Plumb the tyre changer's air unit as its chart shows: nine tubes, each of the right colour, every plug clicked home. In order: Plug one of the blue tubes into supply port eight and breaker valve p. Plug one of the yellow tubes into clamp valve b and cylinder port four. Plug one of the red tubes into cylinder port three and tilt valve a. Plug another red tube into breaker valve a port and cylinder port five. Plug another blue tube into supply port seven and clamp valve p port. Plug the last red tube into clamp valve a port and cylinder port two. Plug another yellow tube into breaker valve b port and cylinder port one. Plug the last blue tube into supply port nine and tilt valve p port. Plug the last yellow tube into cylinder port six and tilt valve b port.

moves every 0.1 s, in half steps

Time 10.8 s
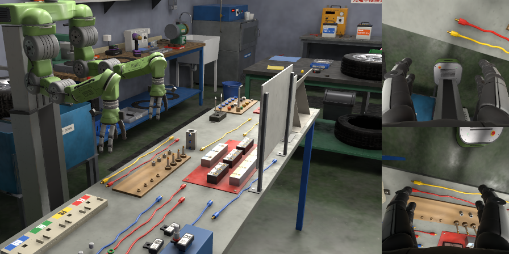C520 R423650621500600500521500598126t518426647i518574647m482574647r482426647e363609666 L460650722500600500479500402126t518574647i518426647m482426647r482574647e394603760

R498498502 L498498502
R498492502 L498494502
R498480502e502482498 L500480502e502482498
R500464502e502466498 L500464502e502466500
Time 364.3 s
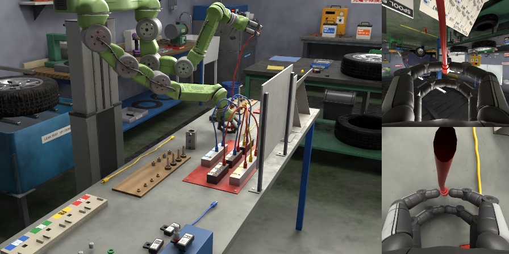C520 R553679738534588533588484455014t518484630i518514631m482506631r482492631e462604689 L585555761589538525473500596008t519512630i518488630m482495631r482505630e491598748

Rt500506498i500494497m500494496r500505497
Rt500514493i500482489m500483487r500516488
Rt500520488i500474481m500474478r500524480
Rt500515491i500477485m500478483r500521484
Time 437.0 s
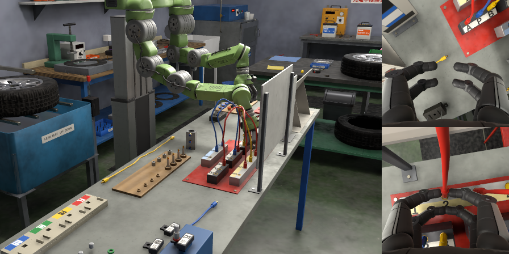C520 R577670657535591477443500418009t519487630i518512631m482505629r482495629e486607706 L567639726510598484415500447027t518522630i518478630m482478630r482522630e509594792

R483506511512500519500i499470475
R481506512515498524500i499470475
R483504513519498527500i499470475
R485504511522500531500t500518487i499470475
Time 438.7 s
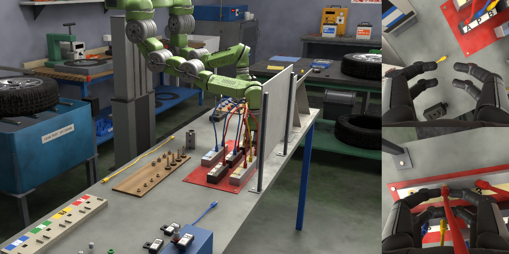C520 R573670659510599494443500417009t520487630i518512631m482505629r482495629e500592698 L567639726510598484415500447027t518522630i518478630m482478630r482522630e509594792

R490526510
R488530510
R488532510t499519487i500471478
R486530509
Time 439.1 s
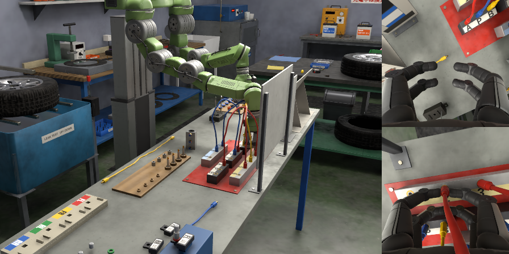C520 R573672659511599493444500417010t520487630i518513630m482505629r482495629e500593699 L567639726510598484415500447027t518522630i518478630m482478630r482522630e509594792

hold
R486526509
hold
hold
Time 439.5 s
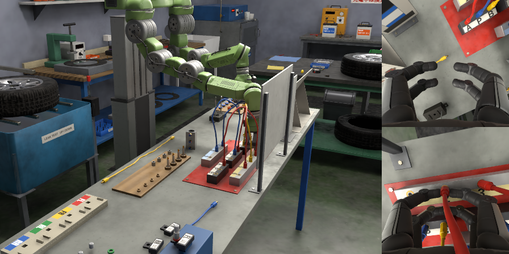C520 R573672659511599493444500417010t519487630i518513630m482505629r482495629e499594699 L567639726510598484415500447027t518522630i518478630m482478630r482522630e509594792

hold
R486522509
R488518508
R490512508
R492506506
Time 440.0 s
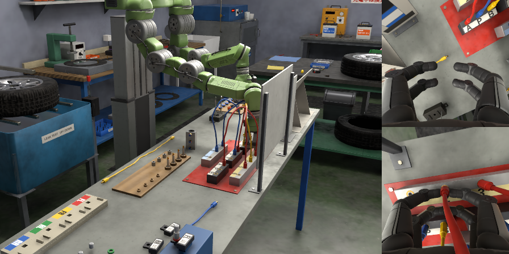C520 R573672659510599493444500417009t519487630i518513630m482505629r482495629e500593699 L567639726510598484415500447027t518522630i518478630m482478630r482522630e509594792

R492504506 L498498502
hold
hold
hold
R497498503500500500500
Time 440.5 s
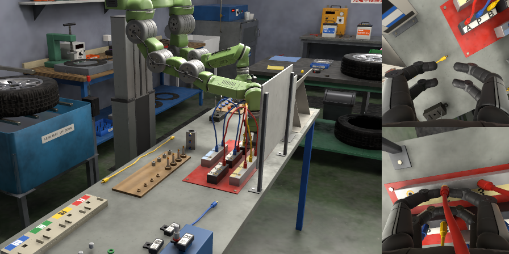C520 R573672659510599494444500417009t519487630i518512630m482505629r482495629e500593698 L567639726510598484415500447027t518522630i518478630m482478630r482522630e509594792

hold
hold
R497498503
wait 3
Rm500476479r500524480
Rt500517487i500473479m500478481r500521482
R495500503t500508495i500486492m500490493r500509493
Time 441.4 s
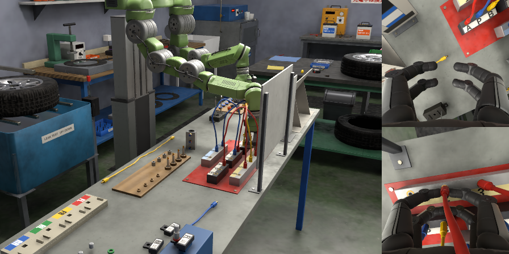C520 R573672659510599494443500417009t519488631i518512631m482505629r482495629e500593698 L567639726510598484415500447027t518522630i518478630m482478630r482522630e509594792

R493504505t500499500i500499500m500502500r500498500
R492506506502500502500i500501500m500504500r500496500
Rt500498500i500502500m500505500r500495500
Rt500497500i500503500m500505500r500496500
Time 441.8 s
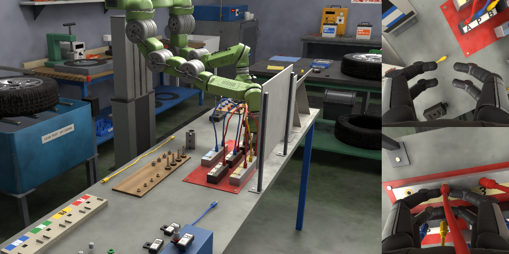C520 R573673660509599494444500417011t519486630i518513631m482509629r482491628e500593698 L567639726510598484415500447027t518522630i518478630m482478630r482522630e509594792

Rt500495500i500505500m500505500r500496500
Rt500490501i500510500m500512501r500488501
Rt499489500m500512501r500488501
Rt499490500i500507500r500490501
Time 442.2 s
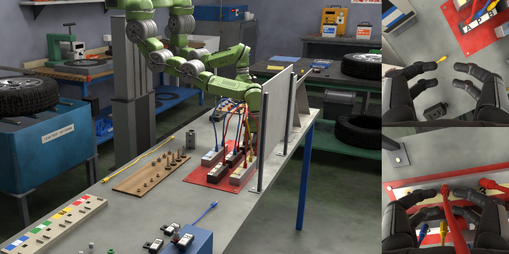C520 R573673659509599494444500417030t519476630i518522630m482520630r482480629e500593698 L567639726510598484415500447027t518522630i518478630m482478630r482522630e509594792

R498498502m500504501r500495501
Rt500496501i500500501
Rr500500501
Rt500505500i500498500
Rt500499501i500496498m500496498r500503499
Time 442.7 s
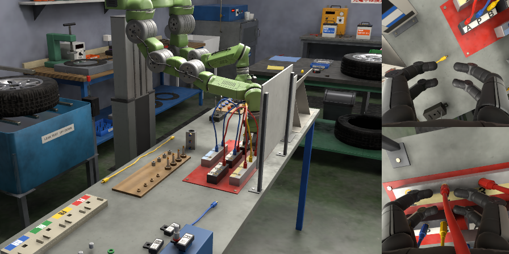C520 R573673659509599494444500417036t518471631i518523631m482522631r482477630e500593698 L567639726510598484415500447027t518522630i518478630m482478630r482522630e509594792

Rt500510495i500483492m500483492r500517492
Rt500515492i500475485m500475485r500525485
Ri500480489m500480489r500520489
Rt500498503i500511505m500512506r500488506
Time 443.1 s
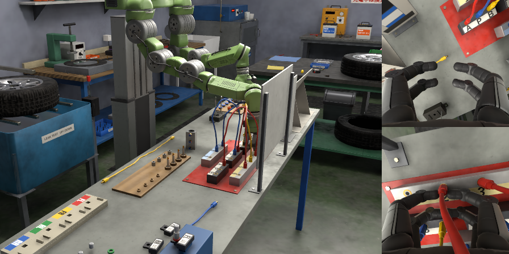C520 R572673659509599494443500418011t518484626i518510625m482506622r482494622e500593698 L567639726510598484415500447027t518522630i518478630m482478630r482522630e509594792

R501488506498498498500t500494506i500515507
R498480510497494495500t500493506i500517507m500515508
R493474511492492490500t500497502i500508502
R491474512489490483500i500500499
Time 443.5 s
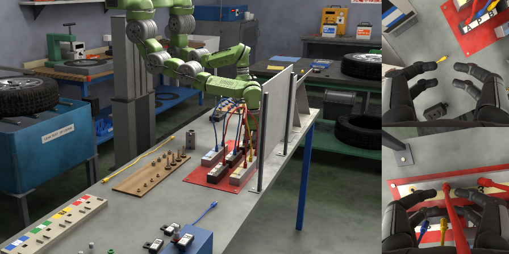C520 R573670660513599492446500416031t518478631i518525632m482520630r482480630e496596701 L567639726510598484415500447027t518522630i518478630m482478630r482522630e509594792

R489478514488488481500t500501499
R489484514488488481500
R491490512490488479500
R493494511490488479500i500499500
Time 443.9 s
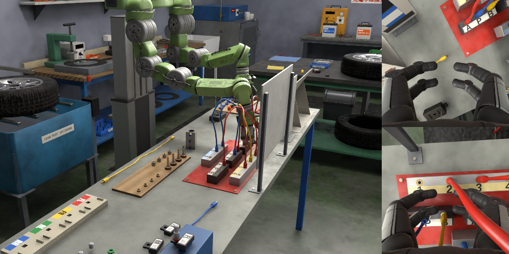C520 R571666663528595486454500411028t518478630i518522630m482521631r482479630e485604707 L567639726510598484415500447027t518522630i518478630m482478630r482522630e509594792

R493496511488490479500
R493496513489490477500
R492498510492492480500r500500501
R492500508493494484500
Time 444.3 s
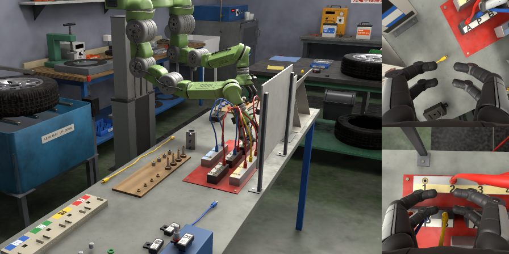C520 R570665664543588482460500408027t518479630i518522630m482521631r482479630e475611712 L567639726510598484415500447027t518522630i518478630m482478630r482522630e509594792

R495500505496496491500
R497500503
hold
hold
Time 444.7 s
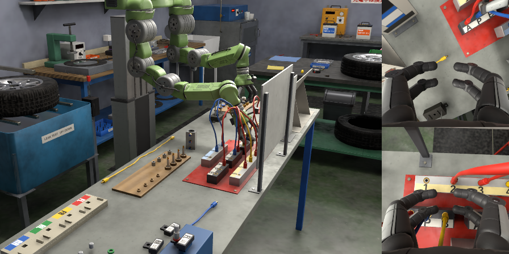C520 R570665665546587481462501408027t518479630i518522630m482521631r482479631e472612713 L567639726510598484415500447027t518522630i518478630m482478630r482522630e509594792

R496492499498500498500
R493480496497500495500
R493466496495502495500r500499499
R493458496495504495500
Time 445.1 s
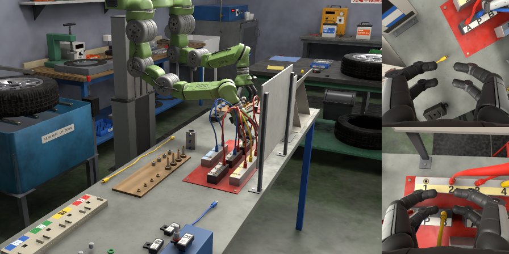C520 R569661664548585480461500408027t518479630i518522630m482521631r482479631e471612714 L567639726510598484415500447027t518522630i518478630m482478630r482522630e509594792

R493452494497504495500
R493454494499502496500
R496470499
R498490502
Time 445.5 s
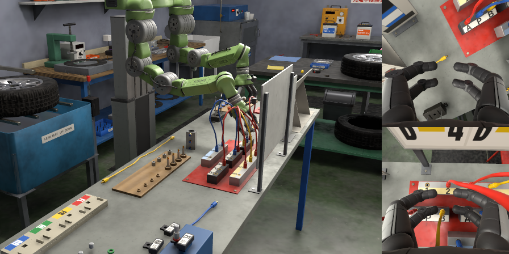C520 R569653663550584478459500409027t518479630i518522630m482521631r482478630e470611714 L567639726510598484415500447027t518522630i518478630m482478630r482522630e509594792

hold
Rr500501500
hold
R498498502
R498494502r500500501
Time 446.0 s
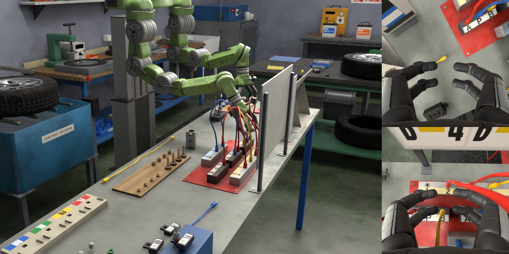C520 R569653663550584478459500409027t518479630i518522630m482521631r482478630e470611714 L567639726510598484415500447027t518522630i518478630m482478630r482522630e509594792

R498490502
R498486502
R498486500
R498486500
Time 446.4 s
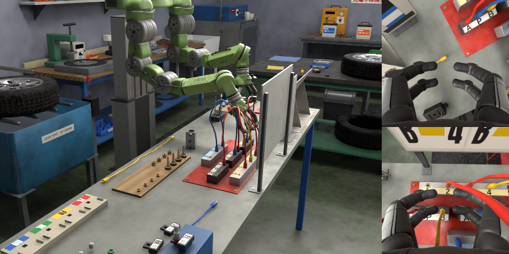C520 R568651663550584478459500409027t518479630i518522630m482521631r482478631e470610714 L567639726510598484415500447027t518522630i518478630m482478630r482522630e509594792

R498486502
R498486502
R498486502
R498486502
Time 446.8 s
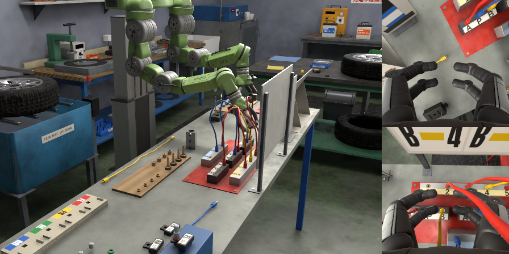C520 R568649662550584478459500409027t518479630i518522630m482521631r482478631e470609713 L567639726510598484415500447027t518522630i518478630m482478630r482522630e509594792

R498484502500502500500
R498484502
R498484502
R498486502
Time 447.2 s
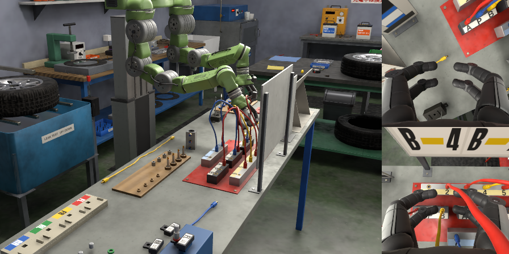C520 R568646662549584477458500409027t518479630i518522631m482521631r482478631e471608713 L567639726510598484415500447027t518522630i518478630m482478630r482522630e509594792

R498486500
R498484500
R498484502
R496482501
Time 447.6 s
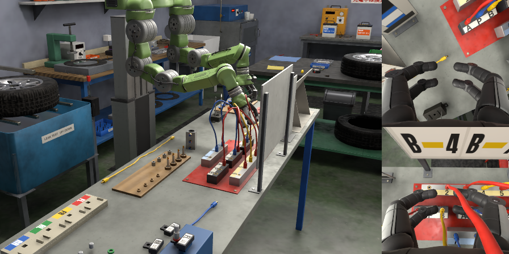C520 R569644662549584477458500409028t518479630i518522631m482521631r482478631e471608713 L567639726510598484415500447027t518522630i518478630m482478630r482522630e509594792

R498498502
hold
Ri500499500
hold
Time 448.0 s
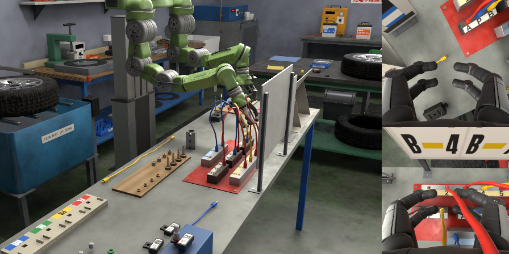C520 R569644662550584477458500409028t518479630i518522631m482521631r482478631e471608713 L567639726510598484415500447027t518522630i518478630m482478630r482522630e509594792

hold
hold
R497506503
R497516505500498500500
R498528508
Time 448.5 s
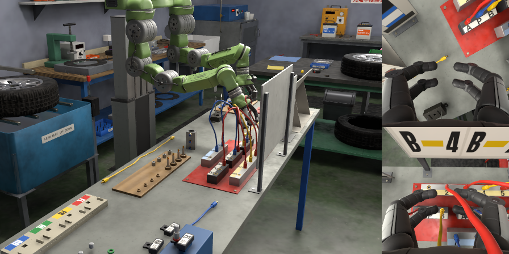C520 R569646662550584477459500409027t518479630i518521631m482521631r482478631e471608713 L567639726510598484415500447027t518522630i518478630m482478630r482522630e509594792

R503538507500498500500
R503542507500498500500
R502542509500498500500
R497542512498498498500
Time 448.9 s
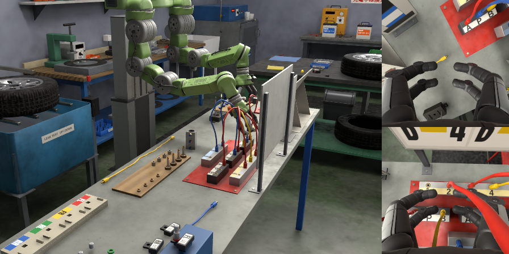C520 R569654663550584478460500408027t518479630i518521631m482521631r482478631e470611714 L567639726510598484415500447027t518522630i518478630m482478630r482522630e509594792

R493538515499498496500r500500499
R485526513497500493500
R483514511495500493500
R486510507497500495500
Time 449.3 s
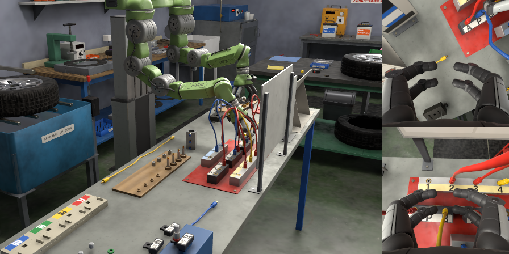C520 R567660666553582477461500408027t518479630i518521631m482521631r482477630e466614716 L567639726510598484415500447027t518522630i518478630m482478630r482522630e509594792

Rr500502500
hold
hold
Rr500503500
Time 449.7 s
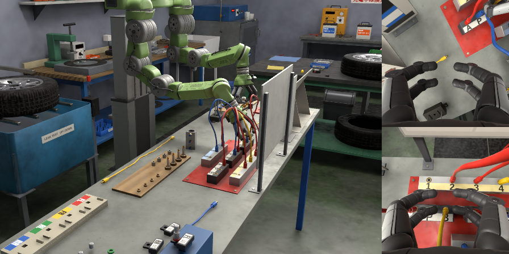C520 R567660666554581478461501408027t518479630i518521631m482521631r482477630e465614717 L567639726510598484415500447027t518522630i518478630m482478630r482522630e509594792

R496502501
R492500506
R490496510
R484486515496500499500
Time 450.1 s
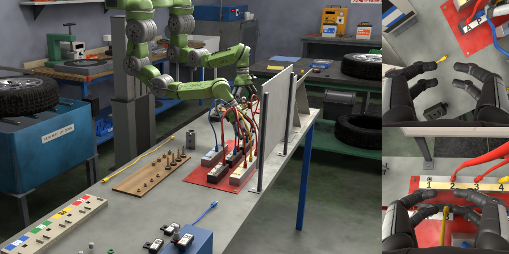C520 R567660667554581478460501408027t518479630i518521631m482521631r482479630e464614717 L567639726510598484415500447027t518522630i518478630m482478630r482522630e509594792

R482476518
R482468518r500499501
R484462515r500498501
R488462510500498502500r500497501
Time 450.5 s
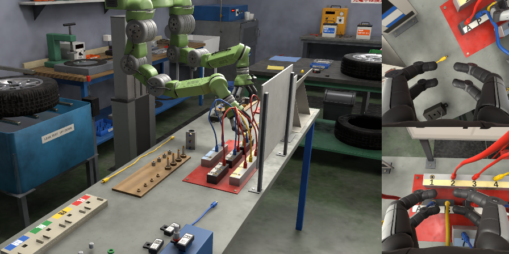C520 R563654670554581476460499408027t518479630i518521631m482521631r482481631e461614719 L567639726510598484415500447027t518522630i518478630m482478630r482522630e509594792

R493464503
R498468500r500497500
R498474500r500499500
hold
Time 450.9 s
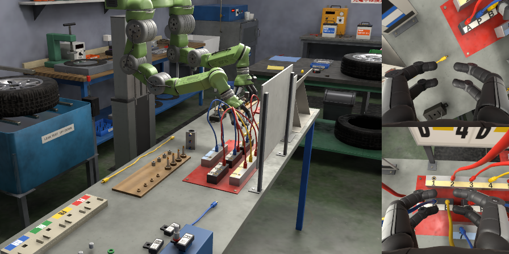C520 R563648670553581477461499408027t518479630i518521631m482521631r482478631e461612719 L567640726510598484415500447027t518522630i518478630m482478630r482522630e509594792

hold
hold
R497492497502502502500
R496490489
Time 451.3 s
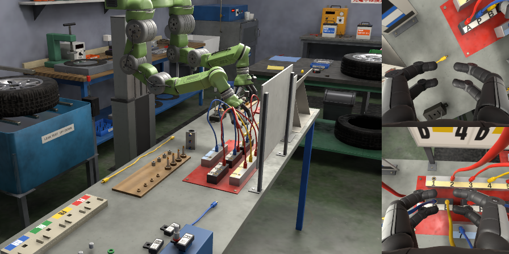C520 R563648670553581477461499408027t518479630i518521631m482521631r482478631e462612719 L567639726510598484415500447027t518522630i518478630m482478630r482522630e509594792

R498488481
R499486477502502502500
R505484477
R511484478501502504500
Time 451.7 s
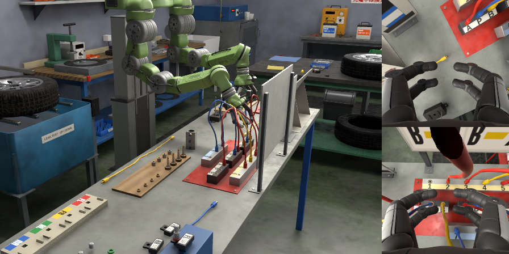C520 R564645664552582477460500409027t518479630i518521631m482521631r482478631e465610716 L567639726510598484415500447027t518522630i518478630m482478630r482522630e509594792

R515486481503502507500
R518486484
R517488487501502504500
R512490492501500504500
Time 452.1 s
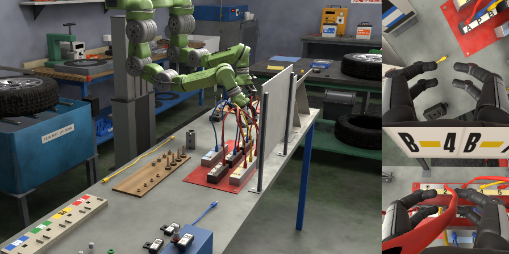C520 R568644660549585478458500409027t518479630i518521631m482521631r482478631e471607712 L567639726510598484415500447027t518522630i518478630m482478630r482522630e509594792

hold
R498494500
hold
hold
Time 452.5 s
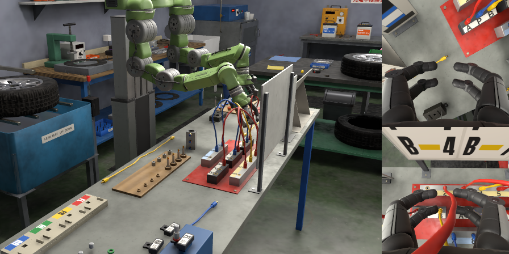C520 R569643660548585478458500409027t518479630i518521631m482521631r482478631e472606712 L567639726510598484415500447027t518522630i518478630m482478630r482522630e509594792

Rm500501500
R497496503
R495492503
R495486503
R493484503502500502500
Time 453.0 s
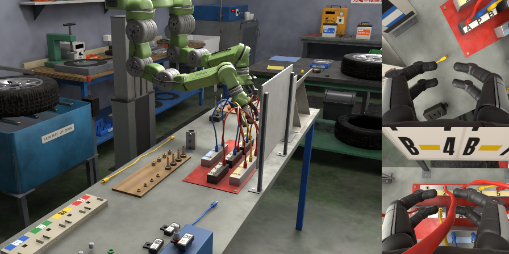C520 R568642660548585478458500409027t518479630i518521631m482522631r482478631e472606712 L567639726510598484415500447027t518522630i518478630m482478630r482522630e509594792

R493484505
R495484503
R495486503
R495488503
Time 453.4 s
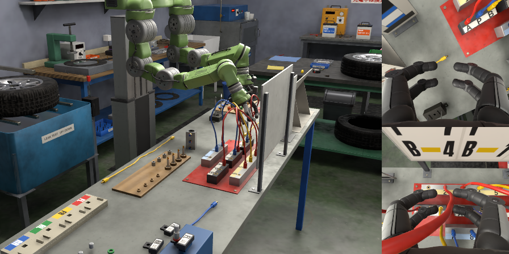C520 R568640660547585478458500409027t518479630i518521631m482522631r482478631e472604711 L567639726510598484415500447027t518522630i518478630m482478630r482522630e509594792

R495488505
R495488505
R495486503502500502500
R495486503
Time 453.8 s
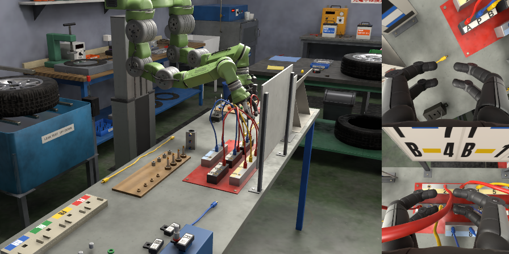C520 R567637661547586479458500409027t518479630i518521631m482522631r482478631e473603711 L567639726510598484415500447027t518522630i518478630m482478630r482522630e509594792

R495486503
R495488503m500499500
R495486503
R495488503
